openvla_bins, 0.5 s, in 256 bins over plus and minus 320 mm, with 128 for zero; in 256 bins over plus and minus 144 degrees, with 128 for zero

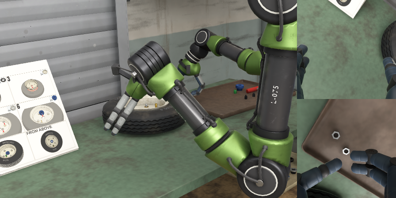R 166 -14 1658, 4 96 29, 98 1 -18, 13, tips 0 -16 130, 12 14 130, -12 14 131. L -67 39 1108, -42 69 59, 36 -47 81, 126, tips 0 75 146, 12 -74 146, -12 -74 146. Base. Camera 505, -4 -96 -29

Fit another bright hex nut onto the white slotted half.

128 130 129 128 128 128 28 128 127 128 128 129 128 128 129 128 128 128 128 128 128 128 255 128 128 128 128 128 128 128 128 128 128 128 128
